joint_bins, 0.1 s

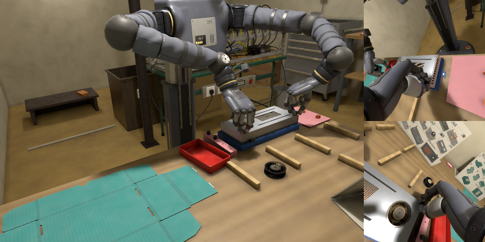R joints 94 41 -116 119 42 -65 92, 509 -135 73, -1 -1 -100, 100 4 -1, 3, tips 15 36 124, 25 54 126, 6 54 125, -10 41 59, -21 40 53. L joints 85 28 -101 70 127 -83 -104, 517 120 73, 1 1 -100, 76 64 1, 4, tips 14 -36 124, 24 -55 126, 6 -53 125, -9 -40 59, -21 -40 53. Torso joints 723. Base. Camera 1061 -686 468, -78 46 -43, 53 85 -4

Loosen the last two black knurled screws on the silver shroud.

135 133 120 123 143 159 84 0 128 128 128 128 128 128 128 127 128 128 128 128 128 128 128 129 141 127 146 124 154 161 0 128 128 128 128 129 127 128 128 128 128 127 127 128 127 127 128 128 128 128
